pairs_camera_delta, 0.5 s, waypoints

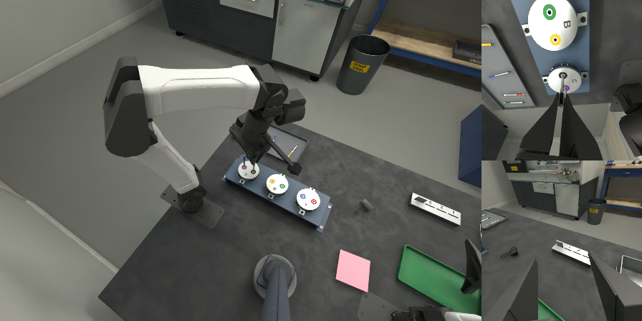R 542 178 489, -5 -65 76, 99 -15 -6, 75. L 39 2 623, -17 36 92, -79 51 -35, 10. Camera 633, 0 -56 -83

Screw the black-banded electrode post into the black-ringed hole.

R: position x=+0 y=+0 z=+0 rotation rx=+0.0 ry=+0.1 rz=+0.0 | L: position x=+0 y=+0 z=+0 grip=-10
